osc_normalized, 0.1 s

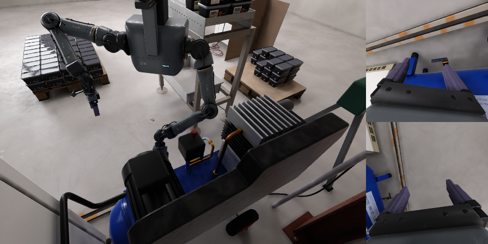R 245 -389 561, 18 0 -98, -70 -70 -13, 94. L 386 64 270, 44 5 -90, -12 99 -1, 85. Base. Camera 992 298 1367, -68 -9 -73, -16 99 3

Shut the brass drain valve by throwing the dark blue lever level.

[0.000, 0.000, 0.000, 0.000, 0.000, 0.000, -1.00, -0.006, -0.002, 0.004, 0.000, 0.000, 0.000, -1.00, 0.000, 0.000, 0.000]
